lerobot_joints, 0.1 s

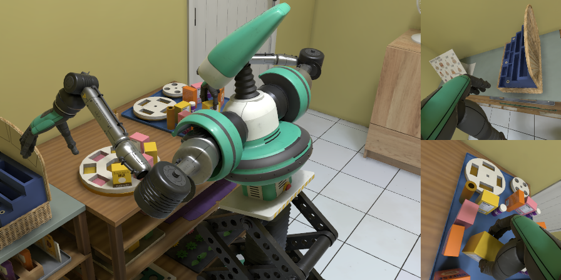R joints 113 86 -92 136 72 -85 69, 422 -281 895, -19 7 -98, 93 -31 -20, 39, tips 15 20 124, 23 74 125, 7 74 125, -10 41 59, -21 40 54. L joints 81 117 -35 120 91 -89 45, 359 490 1088, -1 0 -100, -81 -59 1, 96, tips 15 12 123, 21 -106 124, 4 -106 125, -13 -107 122, -28 -104 102. Torso joints 163. Base. Camera -585 1079 1753, 51 -69 -52, -80 -60 2
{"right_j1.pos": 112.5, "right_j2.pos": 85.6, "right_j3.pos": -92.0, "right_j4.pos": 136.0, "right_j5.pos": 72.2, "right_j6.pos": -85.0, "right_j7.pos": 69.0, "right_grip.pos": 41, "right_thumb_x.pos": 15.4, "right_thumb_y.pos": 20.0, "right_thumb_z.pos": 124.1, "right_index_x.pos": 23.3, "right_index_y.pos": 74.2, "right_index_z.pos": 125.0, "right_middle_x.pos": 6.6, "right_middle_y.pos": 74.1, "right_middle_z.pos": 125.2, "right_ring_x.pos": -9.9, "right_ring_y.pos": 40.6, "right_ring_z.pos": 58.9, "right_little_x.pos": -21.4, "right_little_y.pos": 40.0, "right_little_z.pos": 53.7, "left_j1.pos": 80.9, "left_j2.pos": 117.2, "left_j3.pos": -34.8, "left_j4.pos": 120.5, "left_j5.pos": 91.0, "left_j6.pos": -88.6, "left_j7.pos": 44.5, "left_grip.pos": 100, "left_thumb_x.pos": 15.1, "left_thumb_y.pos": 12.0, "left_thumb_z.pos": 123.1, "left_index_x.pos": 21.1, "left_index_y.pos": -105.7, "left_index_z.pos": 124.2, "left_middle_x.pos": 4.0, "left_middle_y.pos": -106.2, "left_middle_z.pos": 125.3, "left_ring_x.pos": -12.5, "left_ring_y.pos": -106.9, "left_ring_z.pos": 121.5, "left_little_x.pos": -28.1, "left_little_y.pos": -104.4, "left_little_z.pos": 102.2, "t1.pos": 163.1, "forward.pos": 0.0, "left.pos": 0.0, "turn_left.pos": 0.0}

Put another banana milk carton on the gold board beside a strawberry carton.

{"right_j1.pos": 117.8, "right_j2.pos": 80.7, "right_j3.pos": -87.7, "right_j4.pos": 132.6, "right_j5.pos": 79.6, "right_j6.pos": -92.2, "right_j7.pos": 69.5, "right_grip.pos": 25, "right_thumb_x.pos": 16.4, "right_thumb_y.pos": 35.9, "right_thumb_z.pos": 120.9, "right_index_x.pos": 22.4, "right_index_y.pos": 65.0, "right_index_z.pos": 123.2, "right_middle_x.pos": 6.3, "right_middle_y.pos": 65.7, "right_middle_z.pos": 122.8, "right_ring_x.pos": -10.0, "right_ring_y.pos": 41.3, "right_ring_z.pos": 57.6, "right_little_x.pos": -21.2, "right_little_y.pos": 40.5, "right_little_z.pos": 52.6, "left_j1.pos": 80.9, "left_j2.pos": 117.2, "left_j3.pos": -34.9, "left_j4.pos": 120.4, "left_j5.pos": 91.0, "left_j6.pos": -88.5, "left_j7.pos": 44.5, "left_grip.pos": 100, "left_thumb_x.pos": 15.1, "left_thumb_y.pos": 12.0, "left_thumb_z.pos": 123.1, "left_index_x.pos": 21.1, "left_index_y.pos": -105.7, "left_index_z.pos": 124.2, "left_middle_x.pos": 4.0, "left_middle_y.pos": -106.2, "left_middle_z.pos": 125.3, "left_ring_x.pos": -12.5, "left_ring_y.pos": -106.9, "left_ring_z.pos": 121.5, "left_little_x.pos": -28.1, "left_little_y.pos": -104.4, "left_little_z.pos": 102.2, "t1.pos": 163.4, "forward.pos": 0.2, "left.pos": 0.0, "turn_left.pos": 0.0}
